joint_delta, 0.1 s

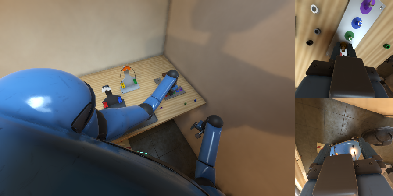R joints -9 8 98 0 -104 19, 490 -148 772, 5 1 -100, -17 -99 -2, 94. L joints -4 35 68 2 -94 -12, 664 170 827, 14 -4 -99, -28 -96 0, 25. Torso joints 629. Camera 92 38 1545, 49 30 -82, 53 -85 0

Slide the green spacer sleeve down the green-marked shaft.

L500502510500488501505
